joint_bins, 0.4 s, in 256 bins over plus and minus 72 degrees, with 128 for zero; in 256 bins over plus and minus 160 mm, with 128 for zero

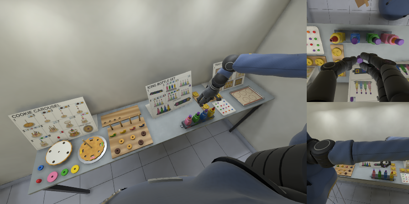R joints 100 78 -121 116 -63 -10 31, 597 -538 177, 12 2 -99, -7 100 1, 7, tips 0 -13 176, 15 16 177, -15 15 178. Torso joints 873. Base. Head -15 50. Camera 138 -21 884, 61 -16 -77, -26 -97 0

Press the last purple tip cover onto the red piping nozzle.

127 141 131 122 127 130 110 0 128 128 128 128 128 128 128 128 128 127 128 128 128 128 128
